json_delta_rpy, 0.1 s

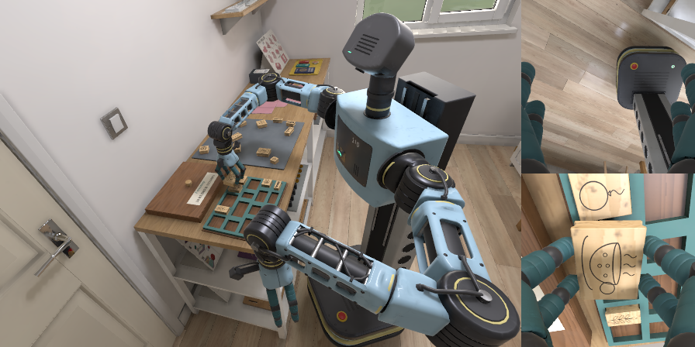R 481 -273 82, -1 -1 -100, -75 66 0, 49, tips 18 -32 131, 19 33 131, -19 33 131, -19 -32 131. L 431 286 181, 0 0 -100, 0 -100 0, 112, tips 19 66 131, 19 -66 131, -19 -66 131, -19 66 131. Base. Camera 464 582 777, -9 -77 -64, -97 22 -12

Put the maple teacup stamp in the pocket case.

{"right": {"position": {"x": 7.5, "y": 12.6, "z": -1.7}, "rotation": {"roll": 0.1, "pitch": 0.1, "yaw": 1.5}, "grip": 0.31}}
